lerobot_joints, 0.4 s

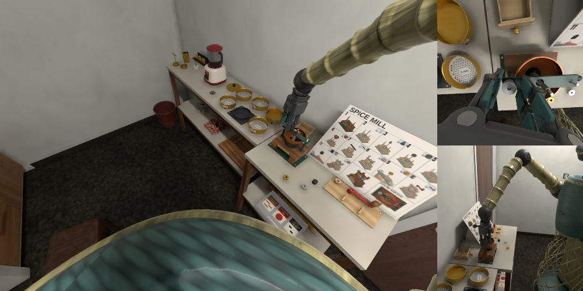R joints 126 -4 20 85 -21 -45 78, 828 -8 161, 0 -1 -100, -74 -67 0, 36. Torso joints 735. Camera 120 33 729, 58 28 -77, 44 -90 0
{"j1.pos": 126.3, "j2.pos": -4.0, "j3.pos": 20.1, "j4.pos": 84.8, "j5.pos": -20.6, "j6.pos": -44.6, "j7.pos": 77.9, "grip.pos": 32, "t1.pos": 734.6}

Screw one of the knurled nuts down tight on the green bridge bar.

{"j1.pos": 122.8, "j2.pos": 3.6, "j3.pos": 29.8, "j4.pos": 85.0, "j5.pos": -37.4, "j6.pos": -48.3, "j7.pos": 36.1, "grip.pos": 32, "t1.pos": 735.9}
